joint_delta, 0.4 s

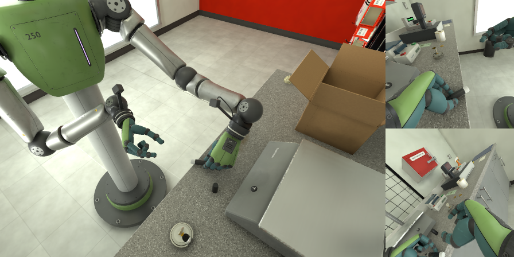R joints 17 -1 -59 108 -54 -76 141, 510 96 105, 80 56 -22, 58 -82 0, 21, tips 15 22 124, 15 72 125, 6 43 75, -10 40 66, -21 39 60. L joints 46 24 -16 62 72 -95 -37, 601 222 15, -34 -24 -91, -57 82 0, 5, tips 19 -31 125, 16 -57 126, 6 -45 62, -10 -43 56, -22 -41 51. Camera 885 -30 597, -55 39 -74, 59 81 -2

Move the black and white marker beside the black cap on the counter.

R500500500500500500500499t500500500i499500500m500500500r500500500l500500500 L498500500500499502501505t499503500i502496500m500500500r500500500l501501500
